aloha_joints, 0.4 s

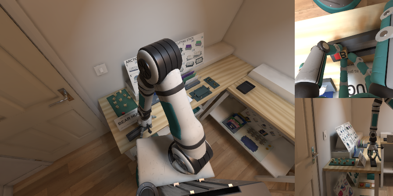R joints -29 34 140 0 6 -21, 333 153 857, 0 0 -100, 65 76 0, 21, tips 0 -19 146, 106 -34 136, 10 15 146, -11 15 147, -100 -33 139. Torso joints 768. Base. Camera 13 179 1703, 56 -8 -82, -13 -99 0
[-0.507, 0.591, 2.443, 0.004, 0.108, -0.361, 0.13, 0.000, -0.019, 0.146, 0.106, -0.034, 0.136, 0.010, 0.015, 0.146, -0.011, 0.015, 0.147, -0.100, -0.033, 0.139, 0.768, 0.000, 0.000, 0.000]

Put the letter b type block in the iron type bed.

[-0.507, 0.591, 2.442, 0.003, 0.108, -0.360, 0.15, 0.000, -0.020, 0.146, 0.106, -0.034, 0.136, 0.011, 0.016, 0.147, -0.013, 0.017, 0.147, -0.100, -0.033, 0.139, 0.768, 0.000, 0.000, 0.000]
